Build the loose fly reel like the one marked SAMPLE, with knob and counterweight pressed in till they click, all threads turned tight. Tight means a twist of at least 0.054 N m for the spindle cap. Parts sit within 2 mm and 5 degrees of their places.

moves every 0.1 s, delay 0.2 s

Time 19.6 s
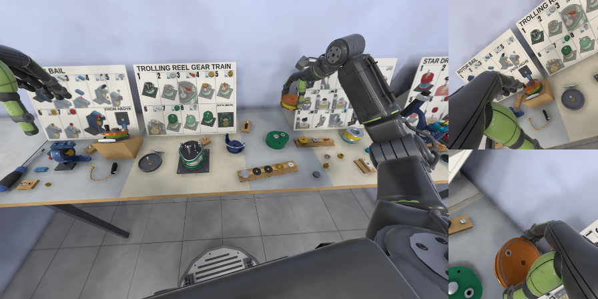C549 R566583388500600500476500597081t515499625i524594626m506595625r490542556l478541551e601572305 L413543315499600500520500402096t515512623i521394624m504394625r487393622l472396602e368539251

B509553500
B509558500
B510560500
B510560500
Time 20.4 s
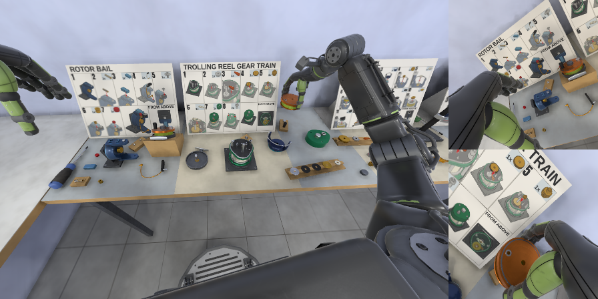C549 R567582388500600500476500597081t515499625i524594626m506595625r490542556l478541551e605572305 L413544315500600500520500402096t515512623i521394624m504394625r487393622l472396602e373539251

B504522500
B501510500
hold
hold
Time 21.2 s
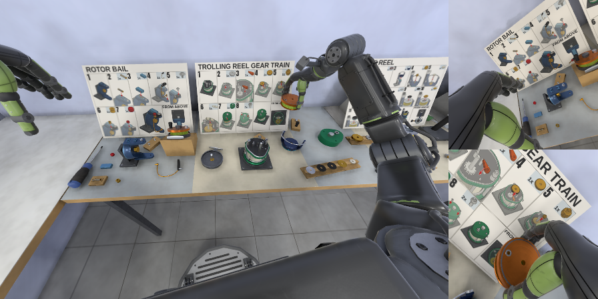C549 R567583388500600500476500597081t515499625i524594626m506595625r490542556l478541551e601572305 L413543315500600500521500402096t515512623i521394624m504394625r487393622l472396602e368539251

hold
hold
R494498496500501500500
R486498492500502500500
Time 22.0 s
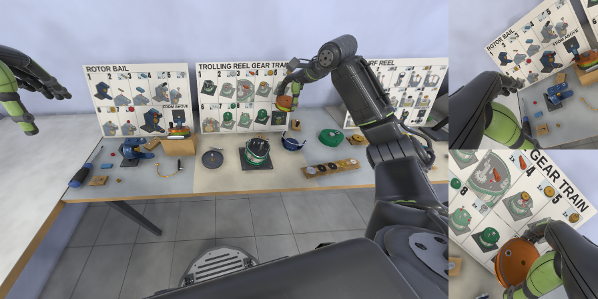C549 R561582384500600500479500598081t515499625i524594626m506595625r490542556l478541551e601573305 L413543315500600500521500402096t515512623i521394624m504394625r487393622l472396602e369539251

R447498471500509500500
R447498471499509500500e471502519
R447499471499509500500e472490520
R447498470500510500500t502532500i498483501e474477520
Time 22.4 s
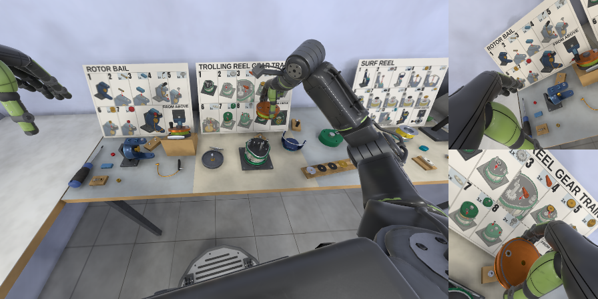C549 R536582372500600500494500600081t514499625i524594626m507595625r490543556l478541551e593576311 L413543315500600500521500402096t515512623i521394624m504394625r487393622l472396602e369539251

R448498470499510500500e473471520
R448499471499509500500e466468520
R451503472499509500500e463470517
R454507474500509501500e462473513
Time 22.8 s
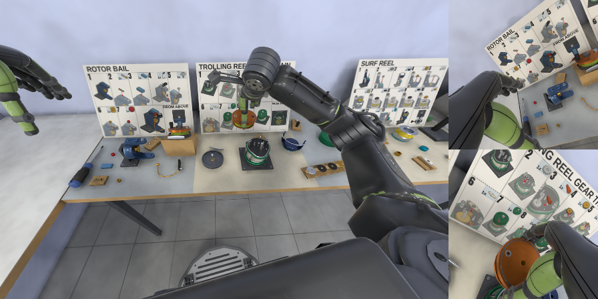C549 R516582361500600500508500600081t515498625i524594626m507595625r490543556l478541551e581568319 L413544315500600500520500402096t515512623i521394624m504394625r487393622l472396602e369539251

R460518477500508501500e465478510
R467529481499506500500e470485506
R477536486499505500500e477490503
R484534490500503501500t503533499e485489502
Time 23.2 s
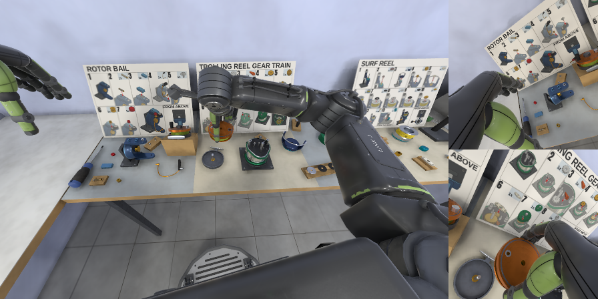C549 R495587350500600501520499598081t515498625i524594626m507595625r490543556l478541551e565555326 L413544315500600500521500402096t515512623i521394624m504394625r487393622l472396602e370539251

R491528493500502501500e489491500
R495516496e491490500
R499507497
hold
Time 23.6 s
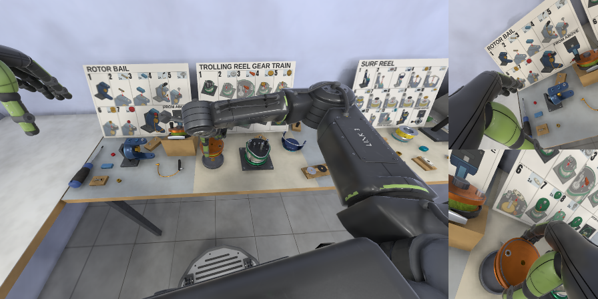C549 R486602345500600500526499597081t516499625i524594626m507595625r490543556l478541551e557550327 L413543315500600500521500402096t515512623i521394624m504394625r487393622l472396602e370539251

R501500499499500500500
hold
Rt500532499
hold
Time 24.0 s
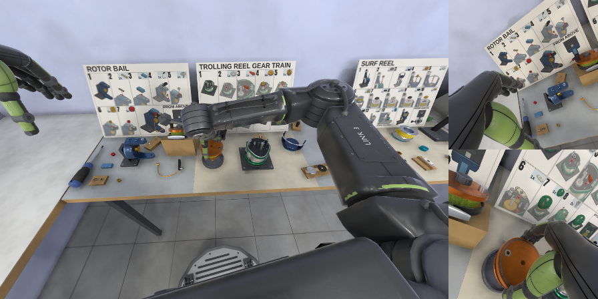C549 R486604345500600500526500597081t516499625i524594626m507595625r490543556l478541551e556550327 L413544315500600500521500402096t515512623i521394624m504394625r487393622l472396602e370539251

hold
R502498499
hold
R502499500
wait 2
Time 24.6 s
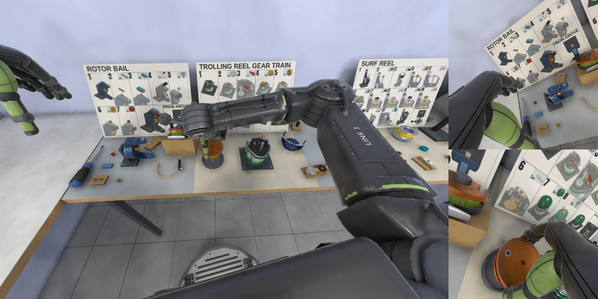C549 R486604345500600500526500597081t516498625i524594626m507595625r490543556l478541551e556550327 L413544315500600500521500402096t515512623i521394624m504394625r487393622l472396602e370539251

hold
R501501499
R501504499499500499500
R501507500
R501509500499501499500
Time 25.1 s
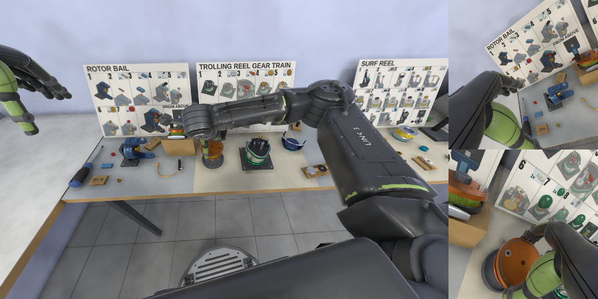C549 R486605345500600499526500597081t516498625i524594626m507595625r490543556l478541551e556550327 L413544315500600500521500402096t515512623i521394624m504394625r487393622l472396602e370539251

R501509500
R501508499500500499500
R501505499t499532500m499483499
R501502499
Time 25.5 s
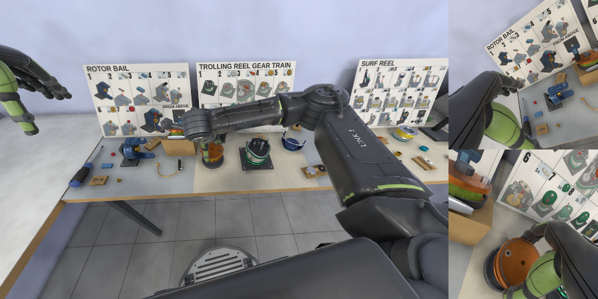C549 R486609346502600498527501596081t516498625i524594626m507595625r490543556l478541551e555553327 L413544315500600500521500402096t515512623i521394624m504394625r487393622l472396602e370539251

hold
hold
hold
R502502499
R502505499
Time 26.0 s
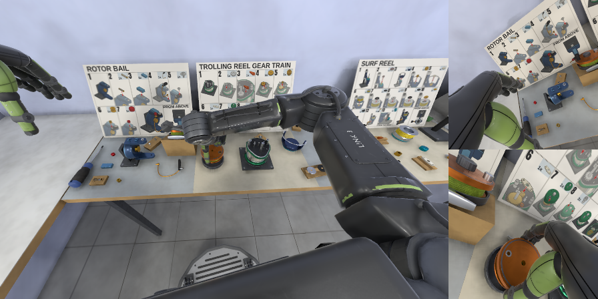C549 R486611346503600498527501596081t514498625i524594626m506595625r490543556l478541551e555554327 L413544315500600500521500402096t515512623i521394624m504394625r487393622l472396602e370539251

R501509499
R501512500
R501511499
R501507499t501524501i499487501m501487500
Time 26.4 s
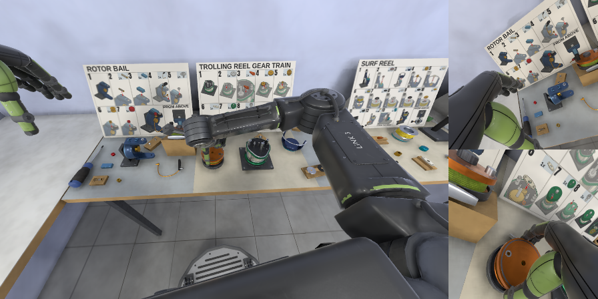C549 R486613346503600498527501596081t514498625i524594626m506595625r490543556l478541551e555555327 L413544315500600500521500402096t515512623i521394624m504394625r487393622l472396602e370539251

R501503499t500508501i500496501m500496500
Rt500499500i500501500m500501500
Rt500497500i500503500m500503500
Rt500496500i499502501m500504500
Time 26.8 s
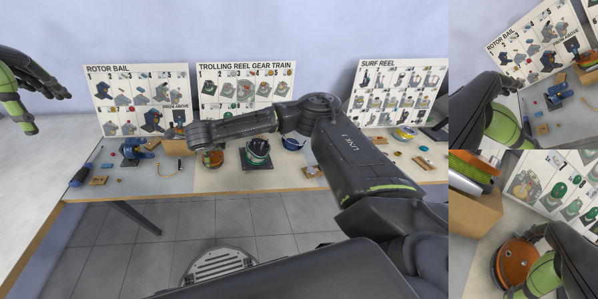C549 R486617345503600498527501596082t514498625i524594626m506595626r490543556l478541551e554558327 L413544315500600500521500402096t515512623i521394624m504394625r487393622l472396602e370539251

hold
Ri500502500
Ri500503499m500503500r500499502l500499501
hold
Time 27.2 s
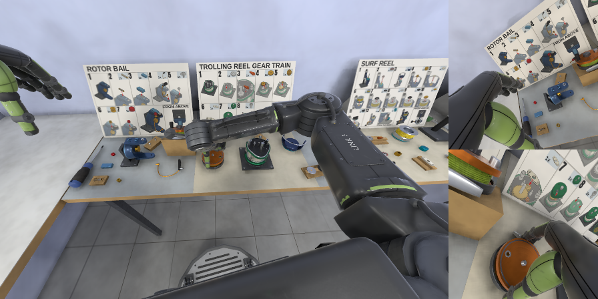C549 R486617346503600498527501596090t514493625i523598627m506600626r490543556l478541551e554558327 L413544315500600500521500402096t515512623i521394624m504394625r487393622l472396602e370539251

Ri500503499l500500502
Ri501504499r500500501l500500501
hold
Rr500500501l501499501
Rt501499500i500501500r500500502l500500502
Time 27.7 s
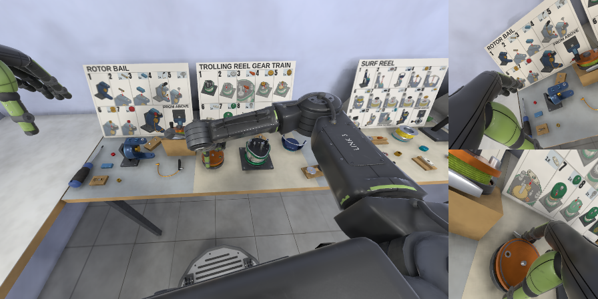C549 R486617346503600498527501596093t514493625i524600626m506602626r490542558l478541553e554557327 L413544315500600500521500402096t515512623i521394624m504394625r487393622l472396602e370539251

R501497500t501498500l500500502e499496500
R501493500r500500502l500500502e499494500
R501486499i500501500r500500502e501491501
R503479499t500506500i500496500m501495500r500498506l501499504
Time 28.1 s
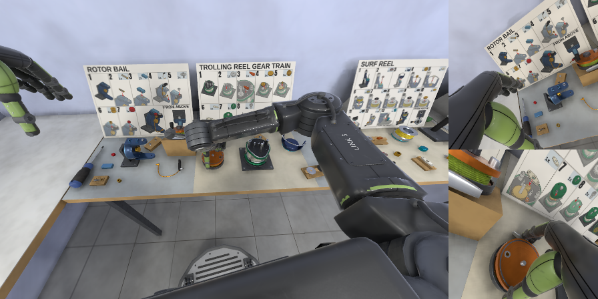C549 R486617346503600498527501596095t515492624i524602626m506602626r490542560l478540555e554558327 L413544315500600500520500402096t515512623i521394624m504394625r487393622l472396602e369540251

R508469499t500513500i500490500m501489500r500498505l501499504
R514460499500501500500m500489500e513476498
R523458498500502500500t500511500m500489500e521465495
R532458497500503500500t500513500i500493499m500488500e529457490
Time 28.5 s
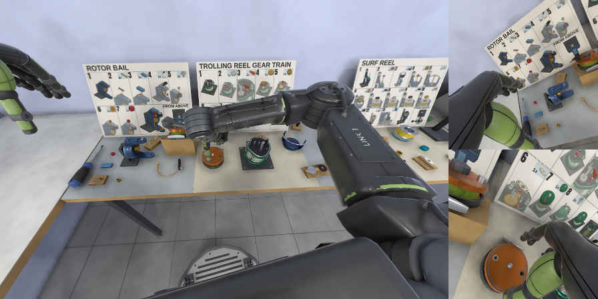C549 R488605345503600498527501596078t515501625i524594627m507595626r490540566l479539559e556551327 L413543315500600500521500402096t515512623i521394624m504394625r487393622l472396602e370539252

R541466495500503500500t500514500i500490500m500488500e538467487
R548475494500503500500t500512500i500489500m500488500e545480484
R554486495500503500500t500508500i500489500m500494500
R558495495t500502500i500490500m500494500
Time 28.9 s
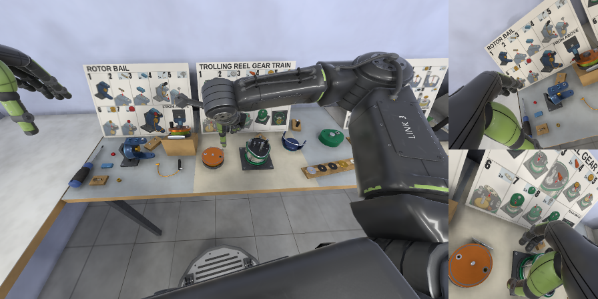C549 R501591344502600499530501595055t515514625i524586626m506582626r490540566l479539559e569536323 L413544315500600500520500402096t515512623i521394624m504394625r487393622l472396602e370539251

R560498494500502500500t500502500i500495500
R560499493500503500500m500498499
R560499493500503500500t500509498i499496499m500495498r500501498l500500499
R560499494500502500500t500503499i500497499m500497499r500500499l500500499e550513453
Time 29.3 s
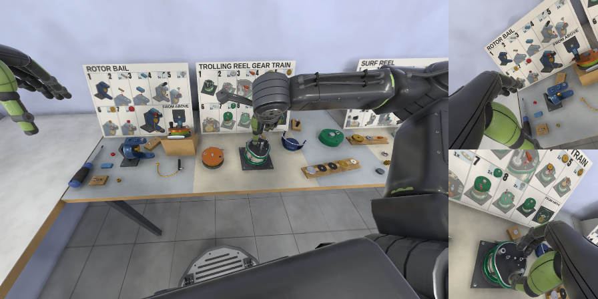C549 R529587341501600499534501594038t515520625i524574626m506573626r490540566l479539560e593537312 L413543315500600500521500402096t515512623i521394624m504394625r487393622l472396602e369539251

R560499494500502500500t500499500i500498500m500500501r499500500l500500501
R559499494500503500500m500502501r500500501l500500501
R560499494r500500501
R559499494501502500500
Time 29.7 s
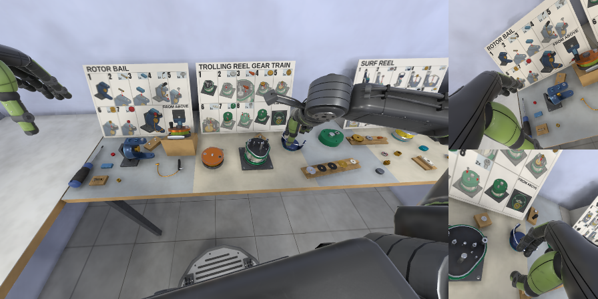C549 R555587339501600499538501593033t515523624i524572625m506571625r490540566l479539559e615544292 L413543315500600500520500402096t515512623i521394624m504394625r487393622l472396602e369539252

R559499494501503500500
R560499494500503499500
R560499494500503499500
R559499494501503500500
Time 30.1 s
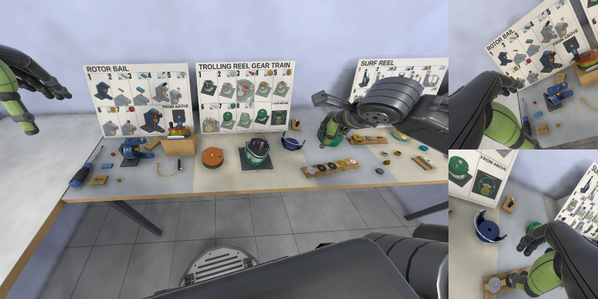C549 R578587336500600499541501591035t515522624i524572625m506572625r490540566l478539560e627554266 L413543315500600500520500402096t515512623i521394624m504394625r487393622l472396602e369540252

R559499494501502500500e500517462
R559498495501502500500e498516470
R559499495501502500500e497512476
R558500495500503499500e498506480
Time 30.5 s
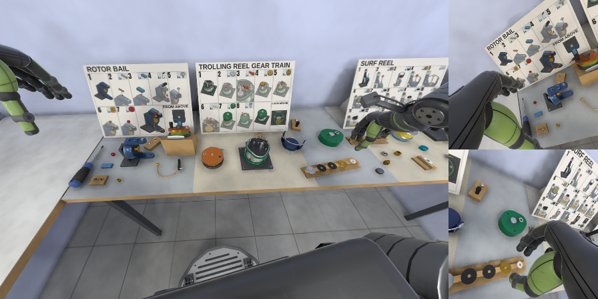C549 R605587333500600499544501590035t515522624i524572625m506572625r490540566l478539560e628562247 L413543315500600500521500402096t515512623i521394624m504394625r487393622l472396602e369540252

R556503495500503499500e498505486
R551509495501502499500e498505489
R543522496501502500500e497507488
R535533497500503500500
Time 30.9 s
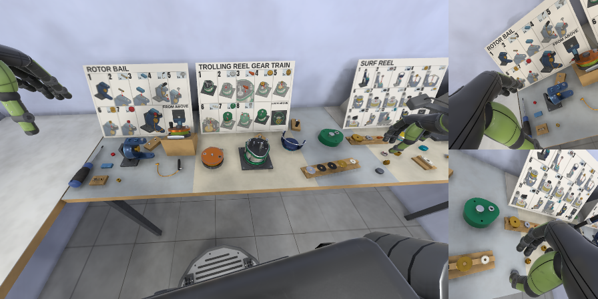C549 R631588331500600499548501588035t515522624i524572625m506572625r490540566l478539560e627566238 L413543315500600500521500402096t515512623i521394624m504394625r487393622l472396602e369540252

R525538498
R517539498500501499500
R510528499501501499500
R505517499e499505498
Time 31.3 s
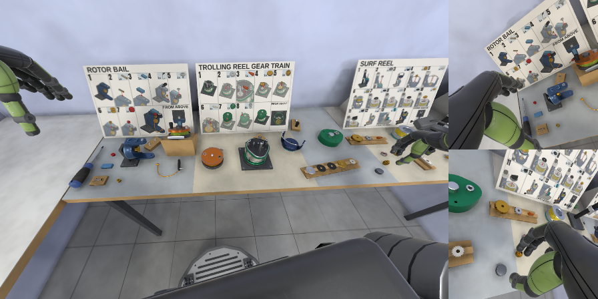C549 R648604329499600499550501586035t515522624i524572625m506572625r490540566l478539560e626568234 L413544315500600500520500402096t515512623i521394624m504394625r487393622l472396602e369540252

R501507500
R499501500
hold
hold
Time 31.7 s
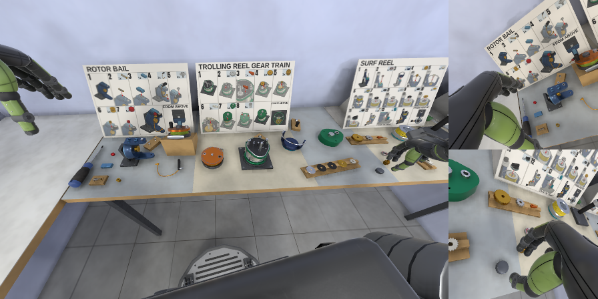C549 R651611329500600500551500586035t515522624i524572625m506572625r490540566l478539560e626569233 L413543315500600500521500402096t515512623i521394624m504394625r487393622l472396602e369539252

R499499500
hold
R498499501
hold
R498499501
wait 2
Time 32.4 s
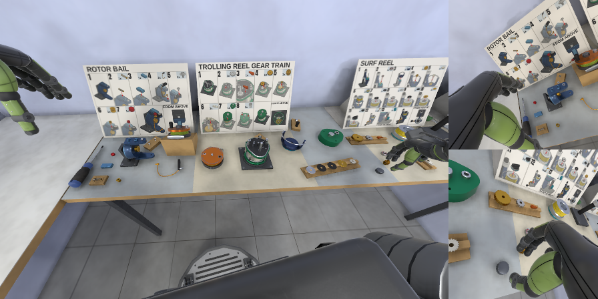C549 R651611329500600500551500586035t515522624i524572625m506572625r490540566l478539560e626569233 L413543315500600500521500402096t515512623i521394624m504394625r487393622l472396602e369539252

R497503499
R496508499
R496515499
R495520499
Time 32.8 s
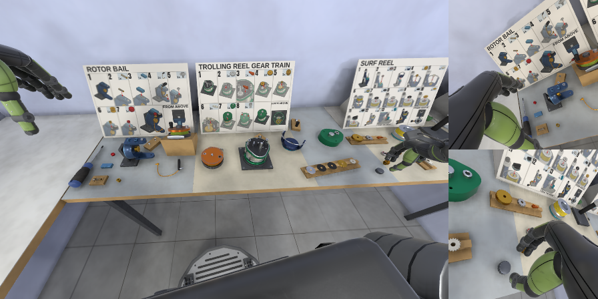C549 R650612329500600500551500586035t515522624i524572625m506572625r490540566l478539560e626569233 L413543315500600500521500402096t515512623i521394624m504394625r487393622l472396602e369539252

R496520499
R498516500
R500510500500501500500e499505501
R499505500
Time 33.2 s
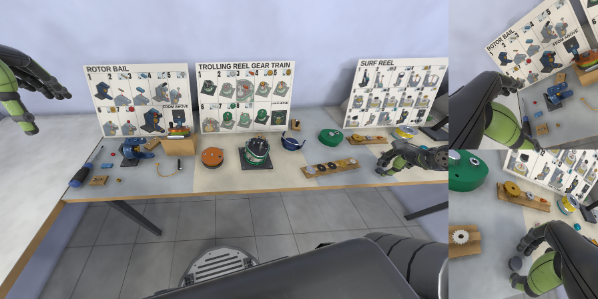C549 R649621329500600500551500586035t515522624i524572625m506572625r490540566l478539560e626569232 L413543315500600500521500402096t515512623i521394624m504394625r487393622l472396602e369539252

Ri500501500
hold
Ri500501500
hold
Rt500499500
R499500500
R499498500t500505500i500495500m500495500
Rt500511500i500488500m500488500
Ri500489500
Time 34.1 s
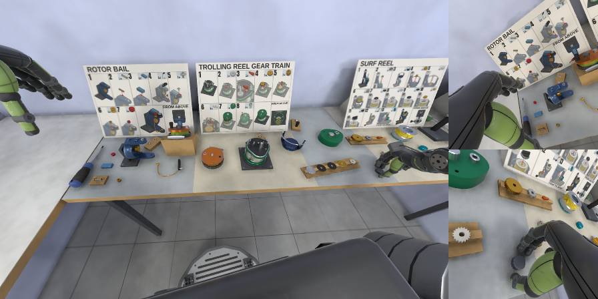C549 R649622329500600500551500586035t515522624i524572625m506572625r490540566l478539560e625571232 L413544315500600500521500402096t515512623i521394624m504394625r487393622l472396602e369540252

Rt501503499i500498499m500498499r500500499l500500499
Rt501507498i499498499m500499499r500500497l500500498
Rt501511497i499497498m500498498l501500497
Rt501509498i499495499m500496499r500500497
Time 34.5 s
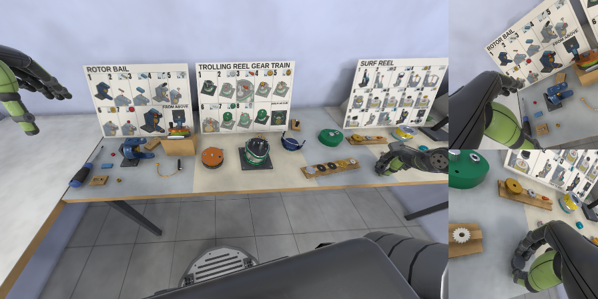C549 R649622329500600500551500586019t515529624i524563626m506563625r490540566l478539560e625570232 L413543315500600500521500402096t515512623i521394624m504394625r487393622l472396602e369540252

R499497500t501508498i499494498m500495498r500500497l501501497
R499493500r500500497
R498485500500499500500t501508498r500500497l501500498
R496477500500497500500r500500497l500500498
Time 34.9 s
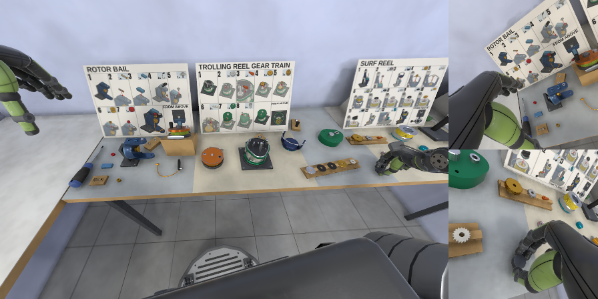C549 R648622329500600500551500586017t515531624i524564625m506563625r490540562l479539556e625570232 L413543315500600500521500402096t515512623i521394624m504394625r487393622l472396602e369540252

R491466501500492500500
R486456502500487500500t501509498r500501497l500500498e501497502
R479451502500481500500e501499504
R473451503500477500500l500501498e502498507
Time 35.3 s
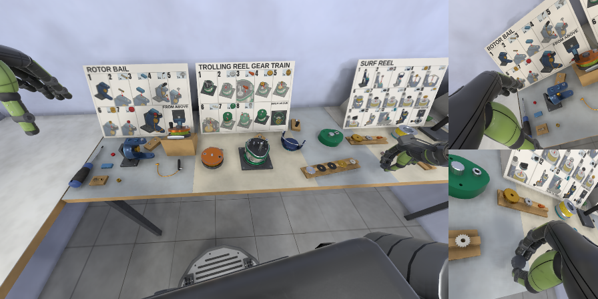C549 R647612329500600500546500589017t515531624i523564625m506563624r490540559l479540554e625569232 L413543315500600500521500402096t515512623i521394624m504394625r487393622l472396602e369540252

R466459504500475500500
R458469504499474500500r499501499
R450482504499475500500
R444492505500475500500e502498511
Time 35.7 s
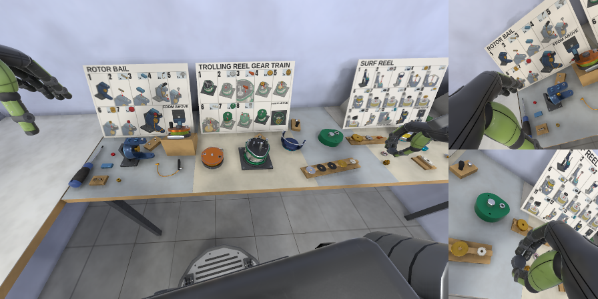C549 R638594330500600501520499598017t515531624i523564625m506563624r491541557l479540552e626567235 L413543315500600500521500402096t515512623i521394624m504394625r487393622l472396602e369540252

R442497506500475501500i500495499r500502499l500501500e502498514
R440498506500475501500e502496519
R439499506500474501500e502493522
R440500505500474501500e502490524
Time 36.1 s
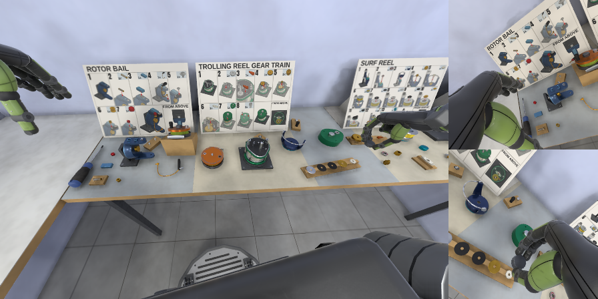C549 R612587333500600500477500597017t515531624i524564625m506563624r490542556l478541551e628566240 L413543315500600500521500402096t515512623i521394624m504394625r487393622l472396602e369539252

R440500505500475501500e501487529
R440500505500475501500e499486534
R440499505500475501500
R440499505500475500500
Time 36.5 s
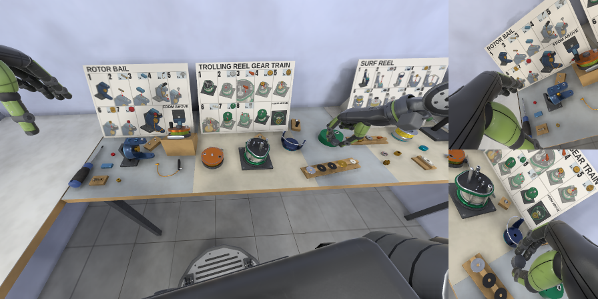C549 R589587335500600500445500583017t515531624i524564625m506563624r490543556l478542551e628561251 L413543315500600500521500402096t515512623i521394624m504394625r487393622l472396602e369540252

R440500505500475500500
R441499506500475501500
R441499506500475501500
R441499505500475501500e474481551
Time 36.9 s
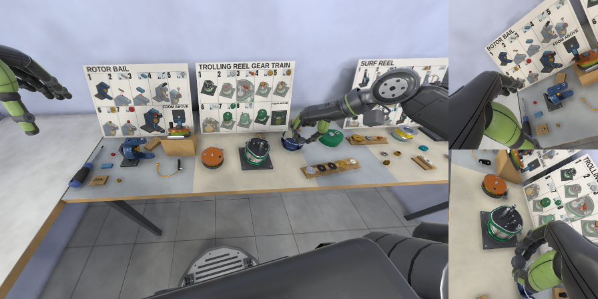C549 R559587338501600500415501552017t515531624i524564625m506563624r490543556l478542551e626553270 L413544315500600500521500402096t515512623i521394624m504394625r487393622l472396602e369540252

R441499505500475501500e469482550
R440499505500475501500e462484550
R441499504501476501500e455487548
R442499504501476501500
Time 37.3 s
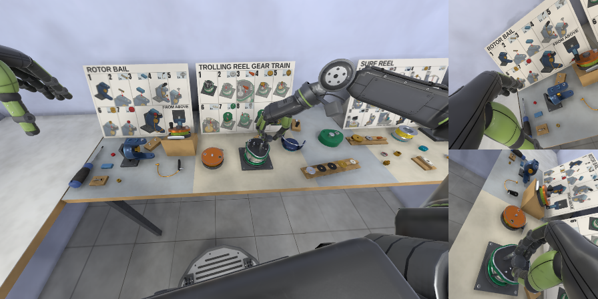C549 R536588341500600500402500520017t515531624i524564625m506563624r490543556l478542551e614545293 L413544315500600500520500402096t515512623i521394624m504394625r487393622l472396602e369540251

R444502504500475501500
R446507504500475501500
R453518504501477500500e447508529
R462528503501478500500
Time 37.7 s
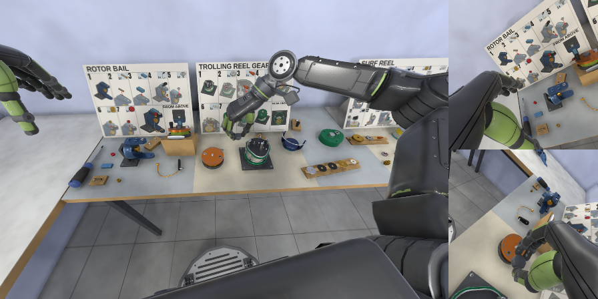C549 R510588343500600500402500482017t515531624i524564625m506563624r490543556l478542551e593541313 L413544315500600500521500402096t515512623i521394624m504394625r487393622l472396602e369539251

R473534501501480501500
R481535500500484501500
R488527500500489501500
R494517500501493501500
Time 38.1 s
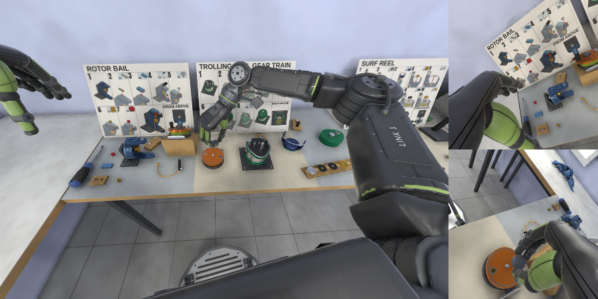C549 R490599345500600500416500445017t515531624i524564625m506563624r490543556l478542551e572548324 L413544314500600500521500402096t515512623i521394624m504394625r487393622l472396602e370539251

R498507500e494500501
Re497498501
R501498500
hold
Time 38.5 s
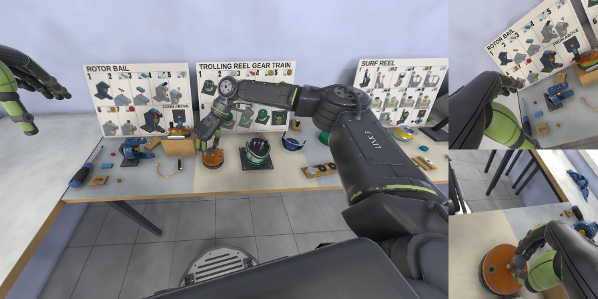C549 R486608345500600500424500435017t515531624i524564625m506563624r490543556l478542551e565553326 L413544314500600500521500402096t515512623i521394624m504394625r487393622l472396602e369539251

R501499500500500500500
R501499499
R501500499500500499500
R502502499
